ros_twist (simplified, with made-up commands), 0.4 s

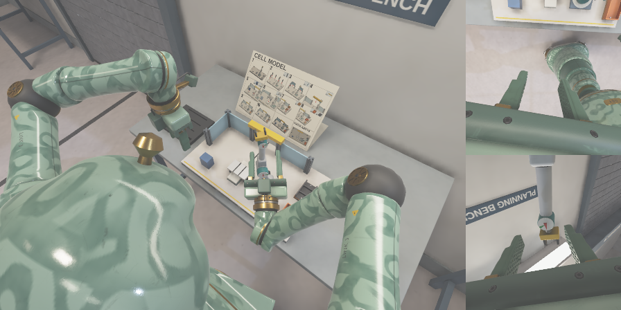R 460 8 321, 89 38 27, -35 92 -16, 62. L 368 212 405, 0 0 -100, -42 -91 0, 48. Base. Camera 73 -121 909, 49 30 -82, 43 -90 -7

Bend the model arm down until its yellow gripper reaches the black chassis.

right_twist: {linear: {x: -0.004, y: 0.004, z: 0.029}, angular: {x: -0.04, y: -0.16, z: -0.01}}
right_gripper: {position: 0.062}
left_twist: {linear: {x: 0.000, y: 0.000, z: 0.000}, angular: {x: 0.00, y: 0.00, z: 0.00}}
left_gripper: {position: 0.048}
cmd_vel: {linear: {x: 0.000, y: 0.000}, angular: {z: 0.000}}
